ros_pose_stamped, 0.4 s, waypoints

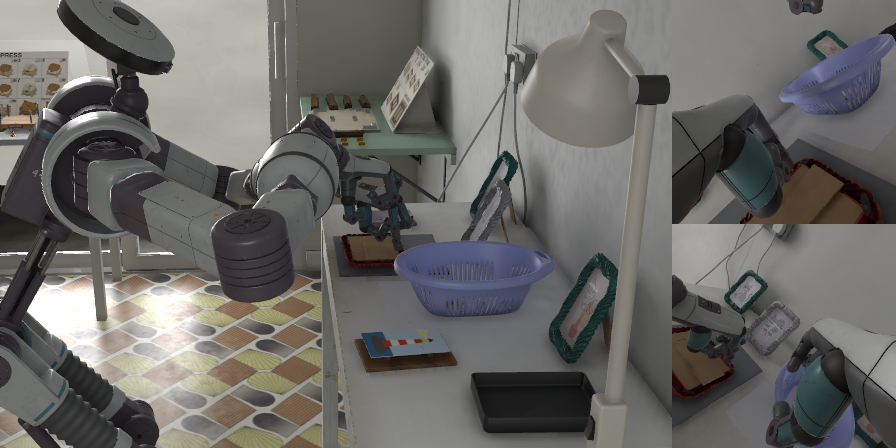R 619 -195 178, 25 7 -97, 94 22 26, 29, tips 24 24 134, 24 92 135, 9 54 92. L 717 -53 52, 35 -25 -91, -72 55 -42, 0, tips 30 -54 100, 26 -60 154, 8 -55 93. Base. Camera 27 -1961 827, 26 90 -34, 96 -27 0
right_pose: {position: {x: 0.6190, y: -0.1950, z: 0.1784}, orientation: {x: 0.615, y: 0.777, z: 0.105, w: 0.079}}
right_gripper: {position: 0.0285}
right_thumb: {thumb_x: 0.0240, thumb_y: 0.0244, thumb_z: 0.1336}
right_index: {index_x: 0.0244, index_y: 0.0924, index_z: 0.1350}
right_middle: {middle_x: 0.0086, middle_y: 0.0542, middle_z: 0.0925}
left_pose: {position: {x: 0.7172, y: -0.0533, z: 0.0518}, orientation: {x: -0.436, y: 0.874, z: -0.191, w: 0.102}}
left_gripper: {position: 0.0000}
left_thumb: {thumb_x: 0.0299, thumb_y: -0.0540, thumb_z: 0.1000}
left_index: {index_x: 0.0261, index_y: -0.0602, index_z: 0.1538}
left_middle: {middle_x: 0.0083, middle_y: -0.0545, middle_z: 0.0930}
base: {forward: 0.0000, left: 0.0000, turn_left: 0.000}

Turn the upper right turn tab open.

right_pose: {position: {x: 0.6190, y: -0.1939, z: 0.1784}, orientation: {x: 0.615, y: 0.777, z: 0.104, w: 0.079}}
right_gripper: {position: 0.0288}
right_thumb: {thumb_x: 0.0241, thumb_y: 0.0243, thumb_z: 0.1336}
right_index: {index_x: 0.0242, index_y: 0.0923, index_z: 0.1350}
right_middle: {middle_x: 0.0086, middle_y: 0.0542, middle_z: 0.0926}
left_pose: {position: {x: 0.7323, y: 0.0363, z: 0.0531}, orientation: {x: -0.435, y: 0.874, z: -0.193, w: 0.101}}
left_thumb: {thumb_x: 0.0305, thumb_y: -0.0545, thumb_z: 0.1003}
left_index: {index_x: 0.0260, index_y: -0.0611, index_z: 0.1544}
left_middle: {middle_x: 0.0083, middle_y: -0.0545, middle_z: 0.0929}
base: {forward: -0.0001, left: 0.0002, turn_left: 0.000}
